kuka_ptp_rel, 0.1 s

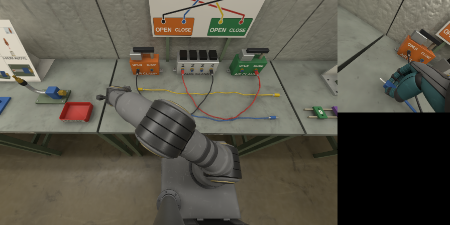R joints -85 33 -33 102 -28 29 98, 393 381 39, 3 21 -98, 98 -20 -1, 9, tips 13 29 103, 18 50 104, 4 51 104. Torso joints 505. Base. Head 0 62. Camera 3 160 618, 47 0 -88, 0 -100 0

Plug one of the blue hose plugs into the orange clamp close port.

PTP_REL {A1 1.45, A2 -0.13, A3 -0.01, A4 -1.70, A5 1.81, A6 2.46, A7 0.30}
GRIP(0.0)
SET_thumb({thumb_x 0.0, thumb_y -1.1, thumb_z 1.0})
SET_index({index_x 0.1, index_y 1.1, index_z 0.0})
